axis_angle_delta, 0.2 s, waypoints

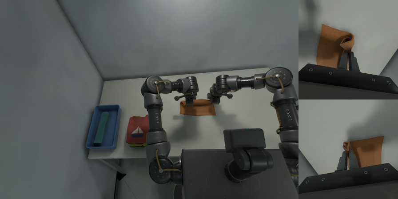R 588 -67 54, 27 2 -96, -96 0 -27, 8. L 584 94 56, 27 -2 -96, 96 0 27, 7. Base. Camera -62 203 1074, 55 14 -83, 5 -99 -14

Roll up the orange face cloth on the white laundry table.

right position: -0.3 0.0 -0.2; rotation: 0.08 -1.00 0.06 8.2; gripper: 0.6
left position: -0.2 0.0 -0.3; rotation: -0.11 -0.99 -0.06 8.5; gripper: 0.5
base: 0.0 0.0 0.0
